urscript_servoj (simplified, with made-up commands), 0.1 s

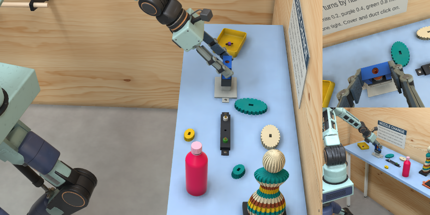R joints -82 53 -51 103 -104 -10 -28, 568 391 808, 66 14 -74, 22 -98 1, 53. Torso joints 237. Base. Camera 797 -709 1723, -26 67 -69, 95 32 -5
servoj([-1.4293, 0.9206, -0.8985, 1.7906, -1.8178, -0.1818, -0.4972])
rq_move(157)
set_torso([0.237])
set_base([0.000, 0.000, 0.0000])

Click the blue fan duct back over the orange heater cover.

servoj([-1.4284, 0.9277, -0.9032, 1.7855, -1.8233, -0.1942, -0.4874])
rq_move(173)
set_base([0.000, 0.000, -0.0001])
